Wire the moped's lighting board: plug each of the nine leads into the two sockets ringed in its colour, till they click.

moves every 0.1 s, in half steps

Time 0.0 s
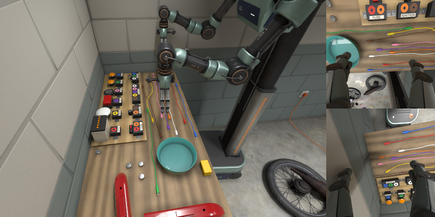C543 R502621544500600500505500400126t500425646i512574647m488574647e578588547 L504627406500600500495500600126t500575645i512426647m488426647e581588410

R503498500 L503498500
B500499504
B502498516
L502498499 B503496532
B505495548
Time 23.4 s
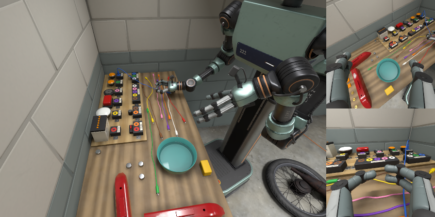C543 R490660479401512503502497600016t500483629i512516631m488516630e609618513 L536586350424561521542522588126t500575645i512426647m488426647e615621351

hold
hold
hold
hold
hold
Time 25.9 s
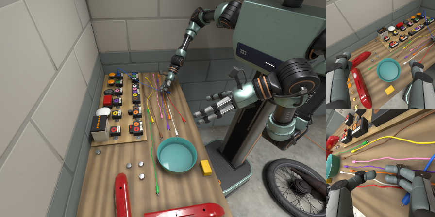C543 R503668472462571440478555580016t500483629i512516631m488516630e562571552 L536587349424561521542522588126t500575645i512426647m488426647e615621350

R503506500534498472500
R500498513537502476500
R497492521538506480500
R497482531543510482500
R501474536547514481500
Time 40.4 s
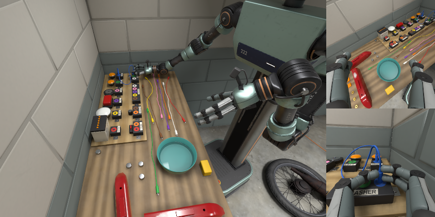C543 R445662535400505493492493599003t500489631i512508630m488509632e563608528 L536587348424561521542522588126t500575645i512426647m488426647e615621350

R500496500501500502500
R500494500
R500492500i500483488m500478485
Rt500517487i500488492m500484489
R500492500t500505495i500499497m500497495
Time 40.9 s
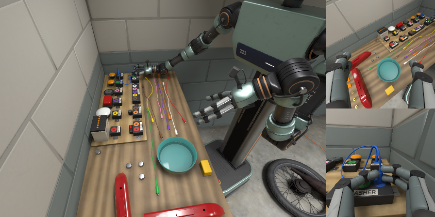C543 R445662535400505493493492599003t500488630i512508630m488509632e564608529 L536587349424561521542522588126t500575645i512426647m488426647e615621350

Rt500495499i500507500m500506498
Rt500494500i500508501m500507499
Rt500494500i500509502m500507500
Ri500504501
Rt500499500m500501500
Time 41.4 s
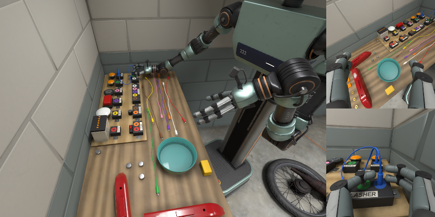C543 R445661535400505493492492599017t500482629i512517631m488517631e564607529 L536587349424561521542522588126t500575645i512426647m488426647e615621350

R506498500
R514496498501498502500t500501500
R527492495500494503500
R551482483500486506500i500499500
R572474465498482510500
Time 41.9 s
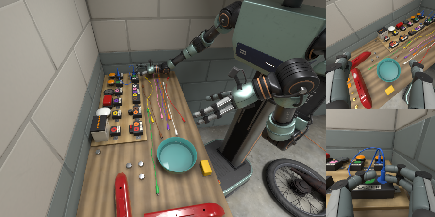C543 R452659533401502487486492599016t500483629i512516631m488516631e568606533 L535587349424561521542522588126t500575645i512426647m488426647e615621350

R578470426495480512500
R569474389491480511500
R548480362485474497500
R525486356480470480500
R509488372486464459500
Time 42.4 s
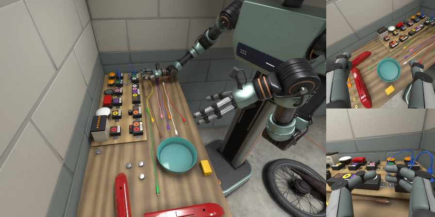C543 R464654502406503466466506594016t500483629i512516631m488516631e578602538 L536587348424561521542522588126t500575645i512426647m488426647e615621350

R503492392493458443500
R503494414505460438500
R502500438518472448500
R502500453529480460500
R503502466536486472500
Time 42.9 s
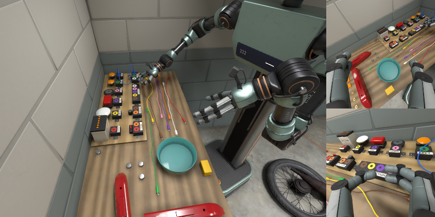C543 R465656483429547448448515584016t500483629i512516631m488516631e566585547 L536587349424561521542522588126t500575645i512426647m488426647e615621350

R508502472537490476500
R509500477533498477500
R509496482530508480500
R505490485527516482500
R504490471520526480500
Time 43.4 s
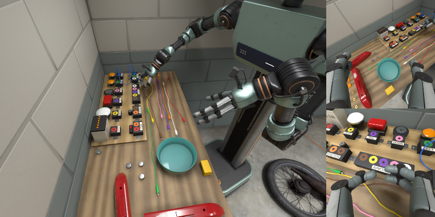C543 R466656479438571467454501589016t500483629i512516631m488516631e560585545 L536587349424561521542522588126t500575645i512426647m488426647e615621350

R507490447512534477500
R515496422507532468500
R520502409505522459500
R528510400506510448500
R538514397507504437500
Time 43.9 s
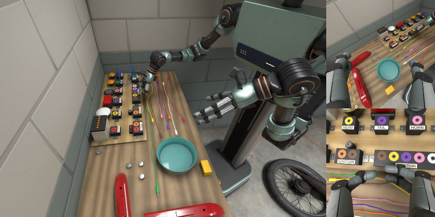C543 R471658457462591483474507596016t500483629i512516631m488516631e559615517 L536587349424561521542522588126t500575645i512426647m488426647e615621350

R549516398507500431500
R556520408507498434500
R557522425504496446500
R553524445501496465500
R540524466500498482500
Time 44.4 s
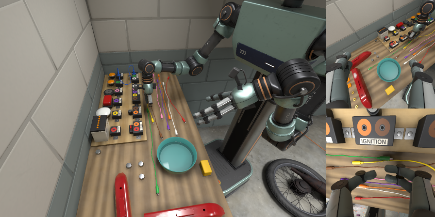C543 R484664437507599486477515596016t500483629i512516631m488516631e550621483 L536587348424561521542522588126t500575645i512426647m488426647e615621350

R525522484501500492500
R512514495
hold
hold
hold
hold
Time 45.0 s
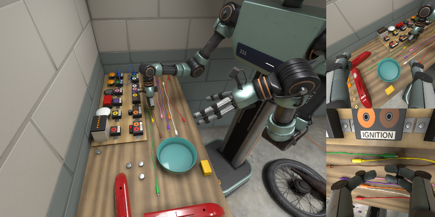C543 R486666436509599486477516596016t500483629i512516631m488516631e551622480 L536587348424561521542522588126t500575645i512426647m488426647e615621350

hold
hold
R501500502
hold
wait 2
R478518495500504500500
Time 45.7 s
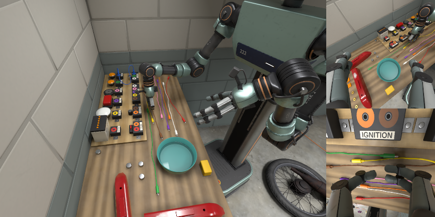C543 R486667436509599486477516596016t500483629i512516631m488516631e551622480 L536587348424561521542522588126t500575645i512426647m488426647e615621350

R457536492500508500500
R464536491
R486524496
R503516500
R507514502
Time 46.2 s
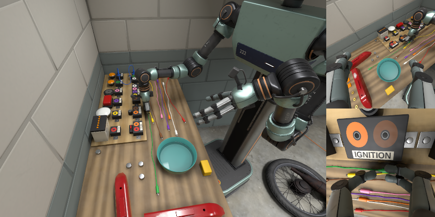C543 R480675435508599486481516597016t500483629i512516631m488516631e547620477 L536587348424561521542522588126t500575645i512426647m488426647e615621350

R510512502
R510508502
R518502503
R528500505
R535498507
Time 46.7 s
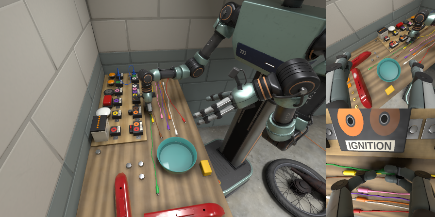C543 R484676435508599486481515597015t500483629i512515630m488516631e551622478 L536587348424561521542522588126t500575645i512426647m488426647e615621350

R532498507i500501501
R520498504
Ri500502501
hold
hold
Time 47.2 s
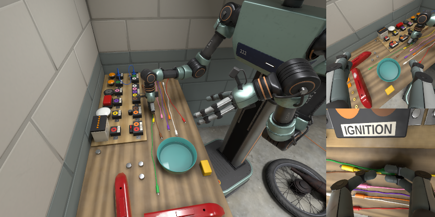C543 R487676436508599486481516597016t500483629i512516630m488516630e554623480 L536587348424561521542522588126t500575645i512426647m488426647e615621350

hold
hold
hold
hold
hold
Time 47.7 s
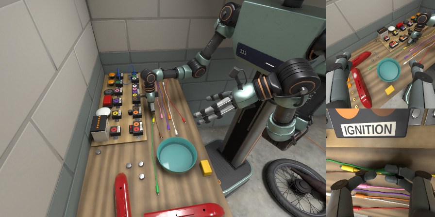C543 R487676436508599486481516597016t500483629i512516631m488516630e554623480 L536587348424561521542522588126t500575645i512426647m488426647e615621350

hold
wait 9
Rm500501501
hold
hold
R501492502500492500500
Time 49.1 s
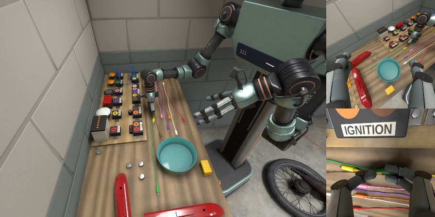C543 R487676436508599486480515597016t500483629i512516631m488516631e554623480 L536587348424561521542522588126t500575645i512426647m488426647e615621350

R501486502501480502500
R500484500502462506500i500499500
R502484499505442509500i500499500m500500499
R502482499506422510500
R503480500508408509500
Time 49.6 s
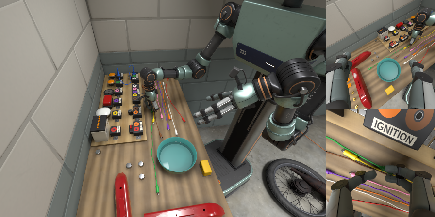C543 R487672436507600493437510577016t500483629i512516631m488516630e553623477 L536587348424561521542522588126t500575645i512426647m488426647e615621350

R501480502508400506500
R501482502510400502500
R501482504510404499500
R501486504510410499500
R500494506507428499500
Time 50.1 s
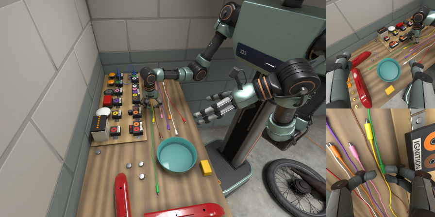C543 R487669437505600507400505505016t500483629i512516631m488516630e553623470 L536587348424561521542522588126t500575645i512426647m488426647e615621350

R501502504506444498500
R501506504505462496500
R501508502503476497500
hold
R503502500
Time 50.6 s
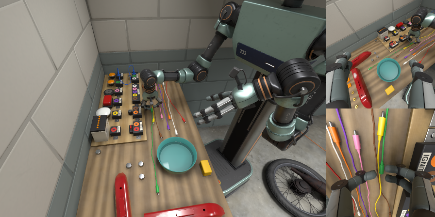C543 R487670438505599511402507481016t500483629i512516631m488516630e553623468 L536587348424561521542522588126t500575645i512426647m488426647e615621350

hold
hold
R501504502498502504500
R500510500498506507500
R500512500498510510500
R500512500498510510500
